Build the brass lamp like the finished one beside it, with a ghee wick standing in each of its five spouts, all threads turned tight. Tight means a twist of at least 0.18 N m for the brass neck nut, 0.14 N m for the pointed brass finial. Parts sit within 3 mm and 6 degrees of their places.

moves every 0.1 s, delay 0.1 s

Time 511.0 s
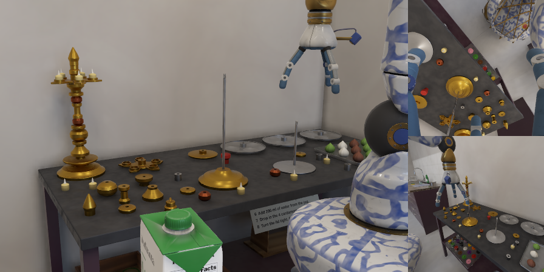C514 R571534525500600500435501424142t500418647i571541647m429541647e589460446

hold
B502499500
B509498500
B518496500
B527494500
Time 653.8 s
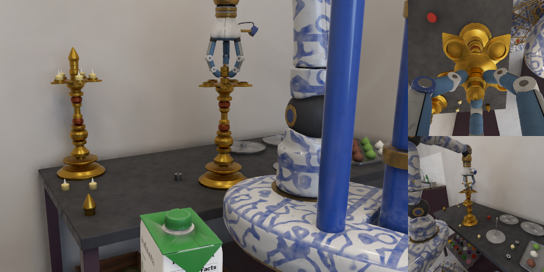C514 R515529558500600500479500402026t500478646i518509646m482511646e552460486

R500499500500554499500t500511495i488495494m511491494
R500499500500554500500t500513495i485494493m514490493
R500499500500554500500t500512495m513490493
R500499500500555500500i486494493
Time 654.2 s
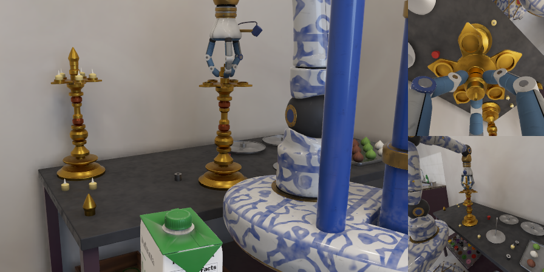C514 R515529557500600500415500447025t500479646i517509645m482511646e552460485

R500499500500555500500t500511495
R500499500500554500500t500510495i487495493m512490493
R500499500499554500500
R501499500499554500500t500510496i487495494m511490494
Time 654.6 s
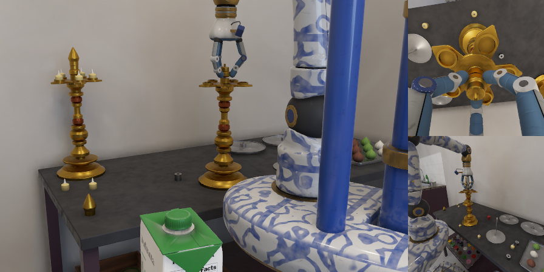C514 R515530557500600500403500525025t500480646i517509645m482511646e552460485

R501499500500554499500
R501499500500555499500t500511495i486494493m512489493
R501499500500555500500
R501499500500554500500
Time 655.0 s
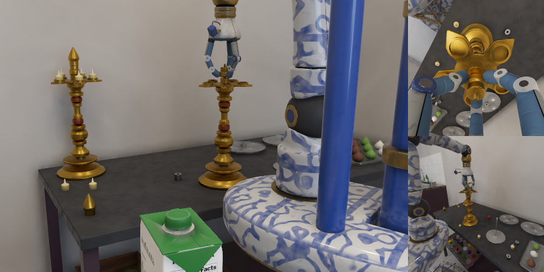C514 R515530557500600500451500587025t500480646i517510645m482511646e552460485

R502499500500554500500t500510496i486495494
R502499500500555500500
R502499500500555500500
R502499499499554500500t500510496m510489494
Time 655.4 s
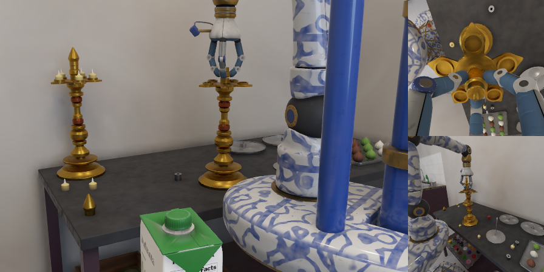C514 R515530558500600500530500595025t500480646i517510646m482511645e552460485

R502499499499554500500
R501499499500554499500t500509496i486496494
R501499499500555499500i487497494m509490495
R501499498500555500500
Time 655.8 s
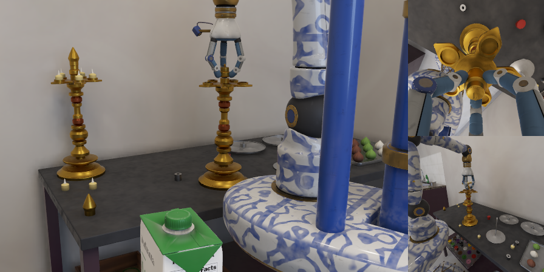C514 R515530558500600500590500544025t500479646i517509646m482511645e552460486

R501499498500554500500m509491495
R501499498500554500500
R500499498499552500500
R500499498499543500500
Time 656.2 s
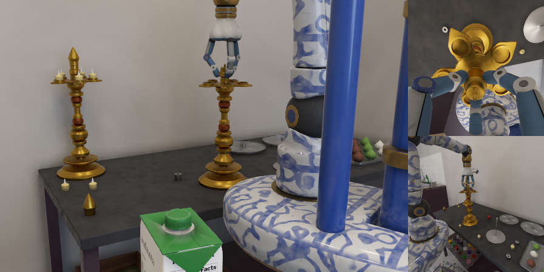C514 R515530558500600500594500465025t500479646i517509645m481510646e552460485

R500499498500531499500
R500499498500517499500
hold
hold
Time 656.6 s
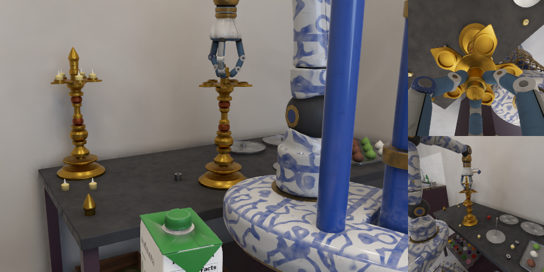C514 R515530558500600500566500425025t500479646i517509645m481510646e552460485

Rt500508497i491498496m508493496
R499499499500497500500t500503499i497499499m503498499
R499499499500487500500t500499500i501500500m499500500
R500499499500475500500t500499500i501501500m499501500
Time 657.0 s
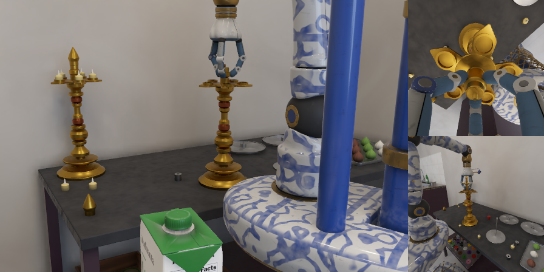C514 R515530558500600500568500427027t500478647i517510646m481511646e552460486

R500499499500462500500t500498500i501501500m498501500
R500500499500451500500t500498500i502501500
R500500500500446501500t500496500i503502500m497502500
R500500500499446501500i503501500m498501500
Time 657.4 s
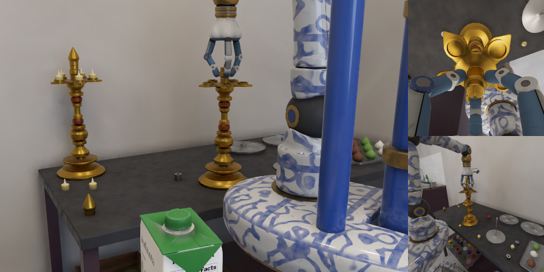C514 R515529557500600500595500470031t500476647i519511646m479511646e552460485

R500500500500446500500i502501499
R500500500500446500500i502501500m499501500
R500500500500446500500
R500500500500446500500i502501501
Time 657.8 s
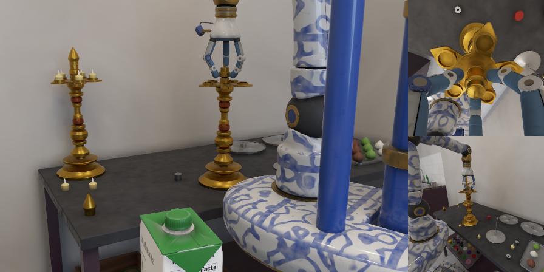C514 R515529557500600500588500548037t500472647i522513645m477512646e552460485

R500500500500445500500m499501501
R500499500500445501500i501501501
R500499500500446501500m499501500
R500500500500446500500
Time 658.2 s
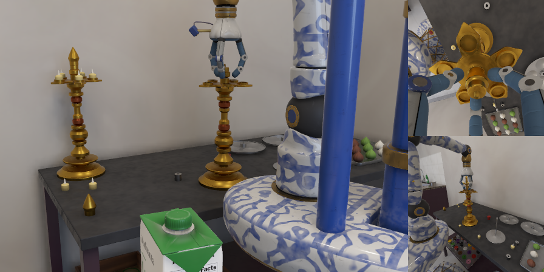C514 R515529558500600500525500597039t500472647i524514646m476514647e552460485

R500500500500446500500
R500500500500446500500
R500500500500446500500
R500500500500446500500
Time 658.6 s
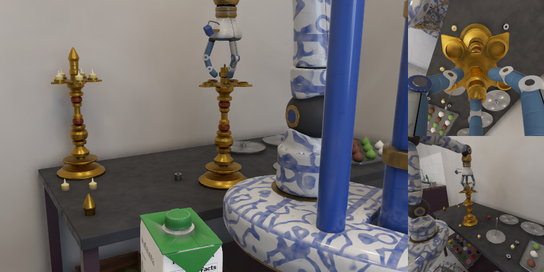C514 R515529557500600500447500585040t500472647i524514647m475514646e552460485

R500500500500446500500
R500500500500446500500
R500500500500446500500
R500499500500445500500
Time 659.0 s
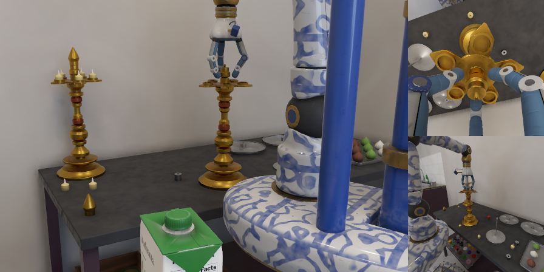C514 R515530557500600500402500520040t500472647i524514647m475514646e552460485

R500499500500445501500
R500500500500446501500
R500500500500446500500
R500500500501446500500
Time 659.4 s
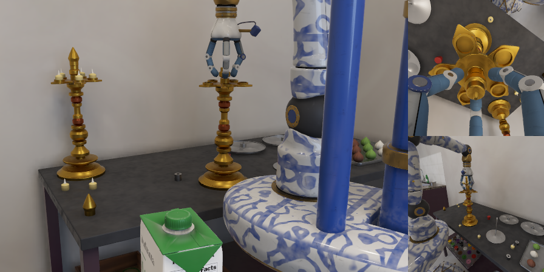C514 R515529557499600500418499443040t500472647i524514647m475514646e552460485

R500500500501446500500
R500500500500448500500t500504500i497498500m502499500
R500500500500457500500t500506500i495497500m504498500
R500500500500469500500t500506500i495497500
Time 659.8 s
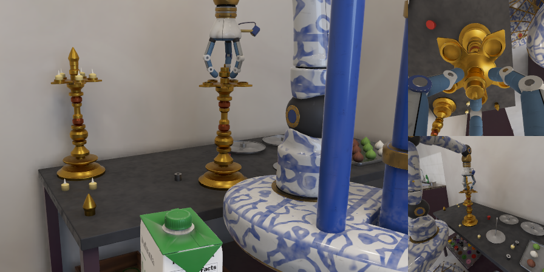C514 R515529557500600500484500401039t500473647i524514647m476514646e552460485

R500499500500484500500t500504500i496497500m504498501
R500499500500497500500t500501499m504498500
R500500499500511500500t500504498i497499499m502499499
R500500499500524500500t500507497i493497497m505497497
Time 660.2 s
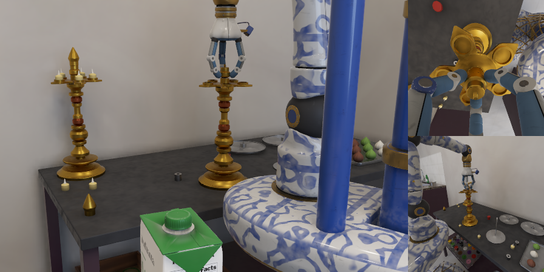C514 R515529558500600500512500401029t500477647i519510647m480512647e552460486

R500500500500538500500t500510496i491495495m507496496
R500500500500548500500t500511496i489494495m508494496
R500499500500553500500t500509496i490495495
R500499500500554500500t500510496i488494494m509493495
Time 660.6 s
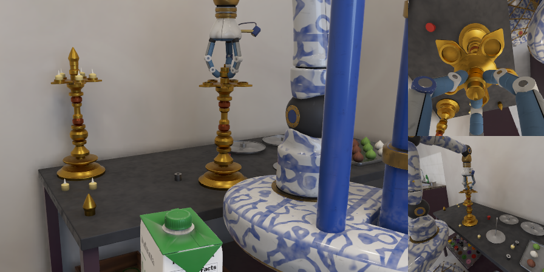C514 R515530558500600500461500408025t500479646i518509646m482512646e552460485

R500499500500554500500
R500499500500555500500
R500499500500555500500
R500499500499554500500
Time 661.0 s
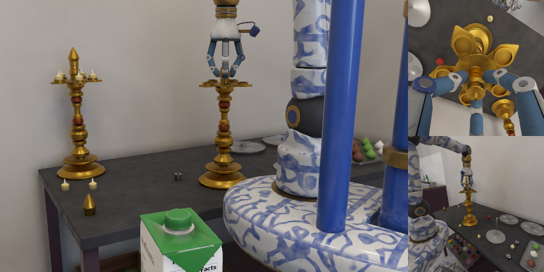C514 R515530557500600500406500465025t500479646i517509646m482512645e552460485

R500499500499554500500
R500499500500554500500
R501499500500555499500
R501499500500555500500
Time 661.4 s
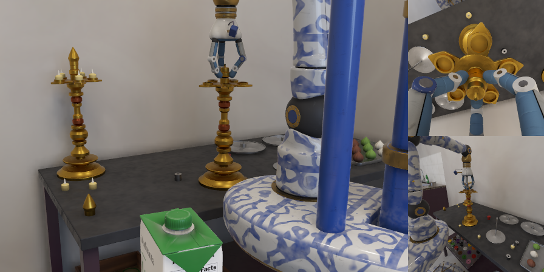C514 R515530557500600500415500553025t500480646i517509646m482512645e552460485

R501499500500554500500i488494494m508492496
R501499500500554500500
R501499500499554500500
R501499500500555500500
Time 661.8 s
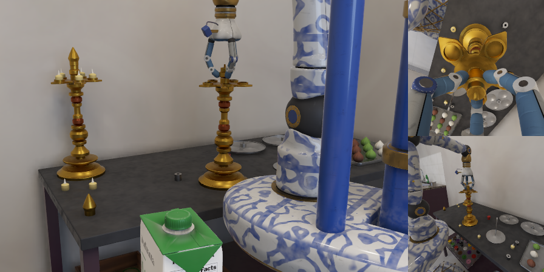C514 R515530557500600500470500595025t500480646i518510646m482512646e552460485

R502499500500555499500
R502499500500554500500
R502499500500554500500i488496494m507492496
R502499499500554500500
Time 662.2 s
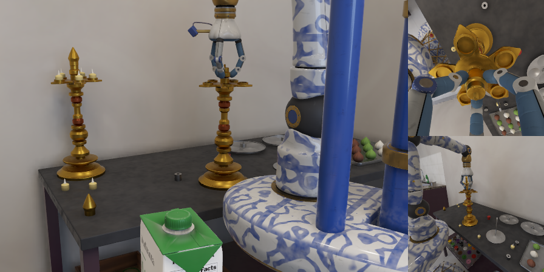C514 R515530558500600500549500587025t500480646i518509646m482512645e552460485

R501499499499555500500
R501499499499555500500
R501499499500554499500i487495494
R501499499500554499500
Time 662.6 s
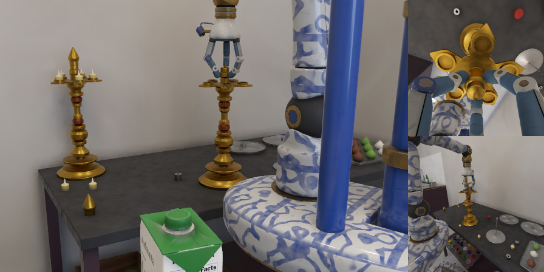C514 R515530558500600500599500515025t500480646i518509646m482511645e552460486

R501499499500554500500
R501499498500553500500
R501499498500543500500
R500499499500531500500
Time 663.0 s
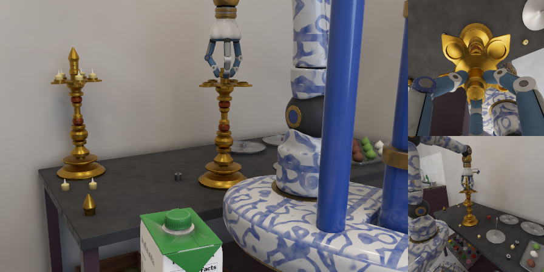C514 R515530558500600500585500447025t500479646i518509646m482511645e552460485

R500499499499517500500
hold
hold
Rt500507497i490497496m506494497
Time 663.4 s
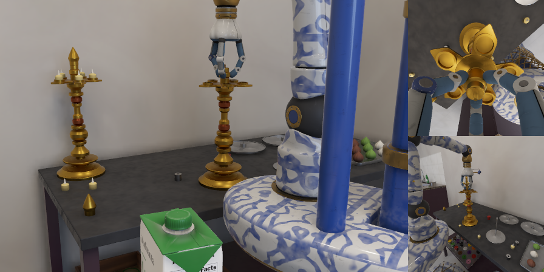C514 R515530558500600500566500425025t500479646i517509646m482511646e552460486

R500499498500497500500t500503499i497499499m502498499
R500499498500487500500t500499500i501500500m499500500
R500499499500476500500t500499500i501501500m499501500
R500500499500462500500t500499500i501501500m498501500
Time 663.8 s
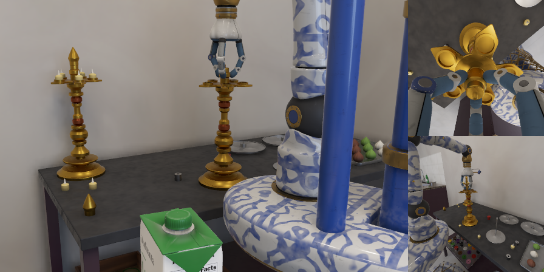C514 R515530558500600500571500430027t500478647i518510646m481511646e552460485

R500500499500451500500t500499500i502501500m498502500
R500500500500446500500t500496499i504502500m496502500
R500500500500445500500i505503500
R500500500500446500500t500497500i504503500m498501501
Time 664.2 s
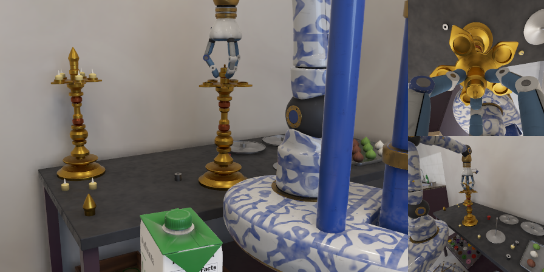C514 R515530557500600500599500489033t500475647i521511646m478513646e552460485

R500499500500446501500
R500499500500446501500
R500500500500446500500m499500500
R500500500500445500500
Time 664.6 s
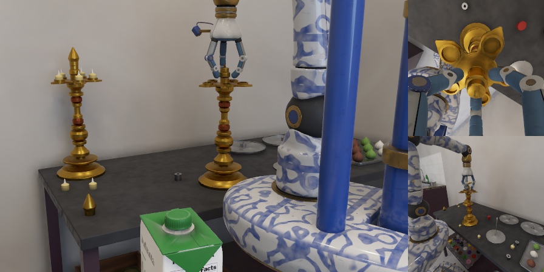C514 R515530557500600500576500565040t500472647i525514646m476514647e552460485

R500500500500445500500
R500500500500446501500
R500500500500446501500
R500500500500446500500
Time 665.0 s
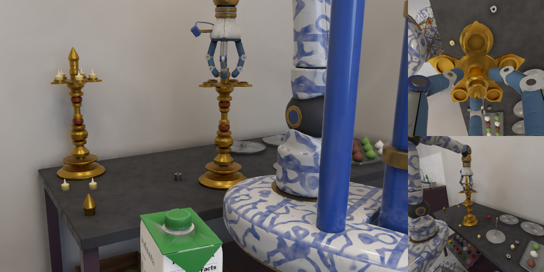C514 R515530557500600500495500600040t500472647i525514646m475514647e552460485

R500500500500446500500
R500500500500446500500
R500499500500446500500
R500499500500446500500
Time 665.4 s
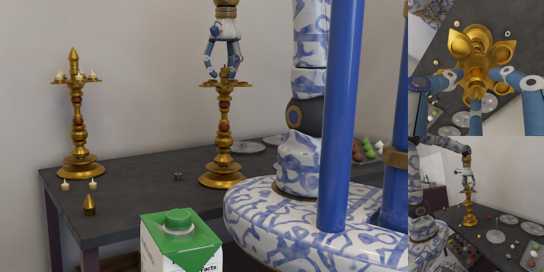C514 R515530557500600500424500565041t500472647i525514646m475514647e552460485

R500500500500446500500
R500500500500446500500
R500500500500445500500
R500500500500445501500
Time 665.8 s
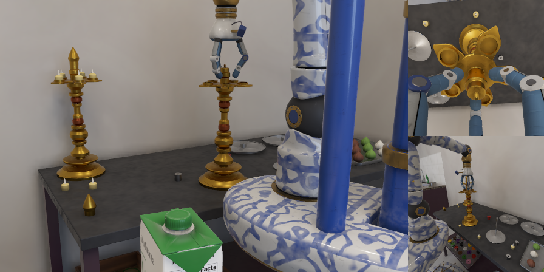C514 R515530557500600500400500500041t500472647i525514646m475514647e552460485

R500500500500446501500
R500500500500446500500
R500500500501446500500
R500500500501446500500
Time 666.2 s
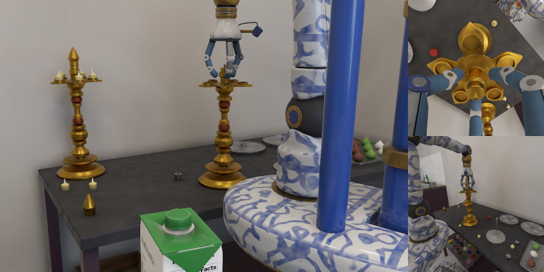C514 R515530557500600500431500427041t500472647i525514646m475514647e552460485

R500499500500448500500t500503500i498499500m503499500
R500499500500457500500t500505500i496498500m505498500
R500500500500469500500t500505500
R500500500500484500500t500505500i496498500m504497500
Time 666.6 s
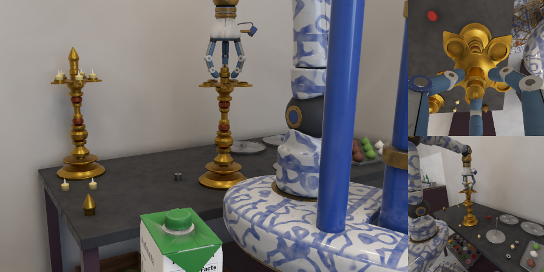C514 R515530558500600500504500400034t500476647i523513646m478513647e552460485

R500500500500497500500t500501500i496498500m503498500
R500500500500511500500t500502499i500499500m501499500
R500500500500524500500t500507497i494497497m507496496
R500500500500538500500t500512495i489493494m513493493
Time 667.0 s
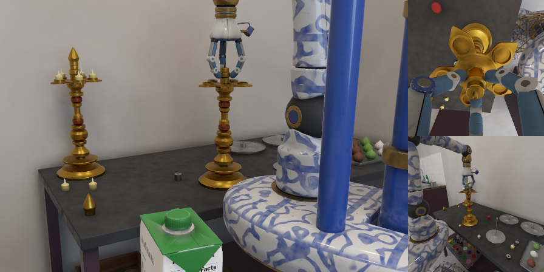C514 R515530558500600500506500400029t500477647i519511646m481511647e552460485

R500500500500548500500t500513495i486492493m515491492
R500499499500553500500t500513495i485493493m515490492
R500499499500554500500
R500499500500554500500i486494493m514490492
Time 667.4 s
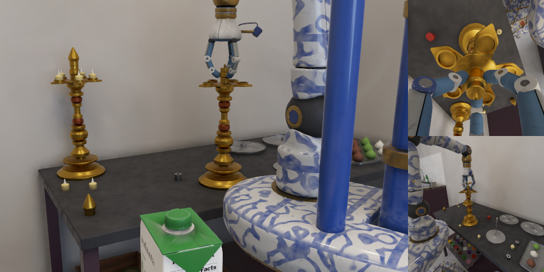C514 R515530558500600500443500418025t500480646i518510645m483511646e552460485

R500499500500555500500t500511495i487494494m513490493
R500499500499555500500
R500499500499554500500
R501499500500554500500t500510495i488495494m512490493
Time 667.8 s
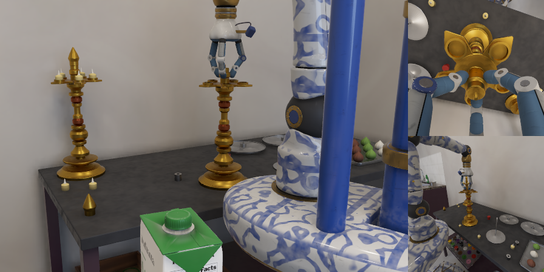C514 R515530558500600500401500485025t500480646i518510645m482511646e552460485

R501499500500554500500
R501499500500555500500
R501499500500555500500
R501499500500554500500i487494494m513489493
